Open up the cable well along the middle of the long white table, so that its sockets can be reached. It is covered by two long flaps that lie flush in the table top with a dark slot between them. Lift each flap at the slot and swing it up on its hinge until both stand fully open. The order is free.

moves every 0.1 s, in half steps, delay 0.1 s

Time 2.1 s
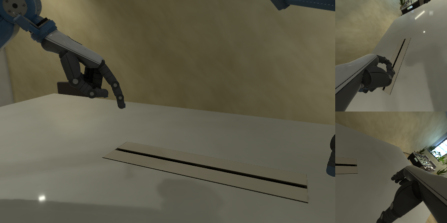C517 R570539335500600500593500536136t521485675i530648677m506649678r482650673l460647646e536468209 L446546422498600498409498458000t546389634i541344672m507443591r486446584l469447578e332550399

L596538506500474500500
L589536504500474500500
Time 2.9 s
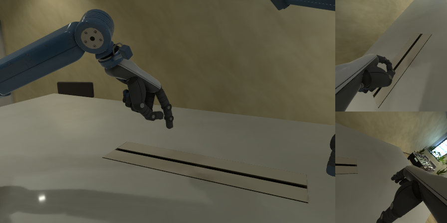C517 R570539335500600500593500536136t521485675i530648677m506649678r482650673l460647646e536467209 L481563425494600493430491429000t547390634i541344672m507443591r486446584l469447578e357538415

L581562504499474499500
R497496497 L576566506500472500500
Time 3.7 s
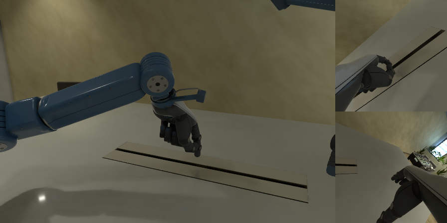C517 R570539335499600500593500536136t521485675i530648677m506649678r482650673l460647646e536467209 L506588427494599488457487411000t547390634i541344672m507443591r486446584l469447578e387554406

hold
hold
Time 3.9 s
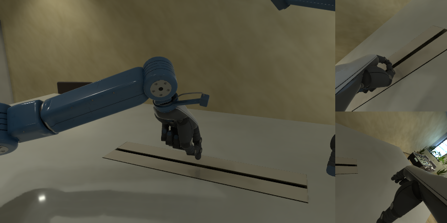C517 R570539335499600500593500536136t521485675i530648677m506649678r482650673l460647646e536467209 L507590427495599488459487410000t547390634i541344672m507443591r486446584l469447578e388555405

hold
hold
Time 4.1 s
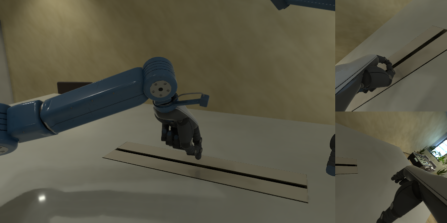C517 R570538335499600500593500536136t521485675i530648677m506649678r482650673l460647646e536467209 L507590427495599489459488410000t547390634i541344672m507443591r486446584l469447578e388555405

hold
L497494494
hold
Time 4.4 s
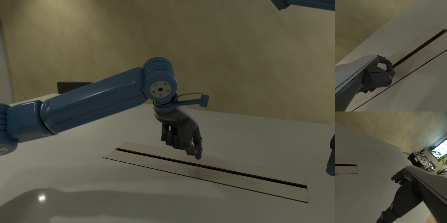C517 R570539335499600500593500536136t521485675i530648677m506649678r482650673l460647646e536467209 L507590427495599489459488410000t547390634i541344672m507443591r486446584l469447578e388555405

hold
hold
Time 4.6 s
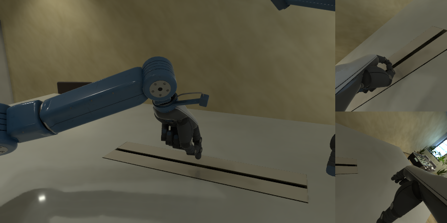C517 R570539335499600500593500536136t521485675i530648677m506649678r482650673l460647646e536467209 L507589427495599489459488410000t547390634i541344672m507443591r486446584l469447578e387555405

L497520494
L496540490
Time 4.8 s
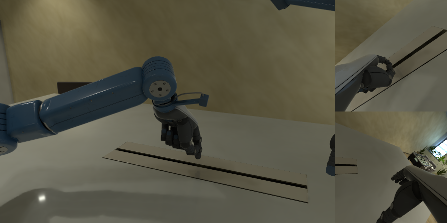C517 R570538335499600500593500536136t521485675i530648677m506649678r482650673l460647646e536467209 L507589427495599489459488410000t547390634i541344672m507443591r486446584l469447578e387555405

L496544490
L497534497
